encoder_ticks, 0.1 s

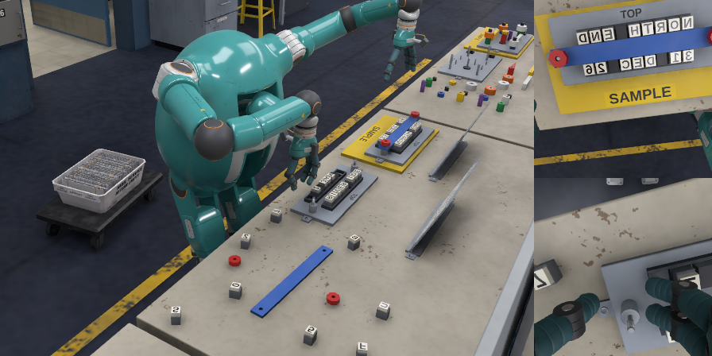R joints 90 46 -67 119 89 -93 0, 364 -64 91, 0 0 -100, -2 100 0, 35, tips 0 -27 146, 12 25 147, -12 25 146. L joints -25 93 62 106 -76 114 -73, 276 517 248, 1 0 -100, 3 -100 0, 126, tips 0 75 145, 12 -74 147, -12 -74 147. Torso joints 470. Base. Camera 1284 -1199 954, -58 63 -51, 72 70 4
3069,2576,1284,3399,3064,990,2043,35,0,-27,146,12,25,147,-12,25,146,1767,3109,2757,3258,1183,3343,1222,126,0,75,145,12,-74,147,-12,-74,147,470,0,0,2048

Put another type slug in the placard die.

3050,2628,1294,3422,3064,988,2251,35,0,-27,145,12,25,147,-12,24,146,1767,3109,2756,3258,1182,3343,1222,126,0,75,145,12,-74,147,-12,-74,147,470,0,0,2048
